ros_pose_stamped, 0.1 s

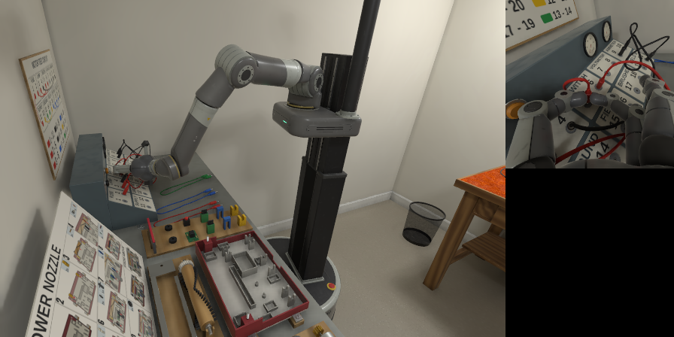R 785 -22 120, 73 -62 -29, -69 -66 -31, 3, tips 0 -17 159, 30 95 176, 0 10 161, -30 94 176. Base. Camera 566 1036 609, -26 -87 -43, -96 26 6
pose: {position: {x: 0.7851, y: -0.0223, z: 0.1203}, orientation: {x: 0.697, y: -0.399, z: 0.585, w: 0.110}}
gripper: {position: 0.0035}
thumb: {thumb_x: 0.0000, thumb_y: -0.0166, thumb_z: 0.1592}
index: {index_x: 0.0303, index_y: 0.0946, index_z: 0.1762}
middle: {middle_x: 0.0000, middle_y: 0.0101, middle_z: 0.1614}
ring: {ring_x: -0.0303, ring_y: 0.0944, ring_z: 0.1760}
base: {forward: 0.0000, left: 0.0000, turn_left: 0.000}

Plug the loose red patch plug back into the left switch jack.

pose: {position: {x: 0.7857, y: -0.0215, z: 0.1111}, orientation: {x: 0.699, y: -0.399, z: 0.582, w: 0.115}}
gripper: {position: 0.0000}
thumb: {thumb_x: 0.0000, thumb_y: 0.0025, thumb_z: 0.1459}
index: {index_x: 0.0303, index_y: 0.0945, index_z: 0.1763}
middle: {middle_x: 0.0000, middle_y: -0.0196, middle_z: 0.1392}
ring: {ring_x: -0.0303, ring_y: 0.0946, ring_z: 0.1759}
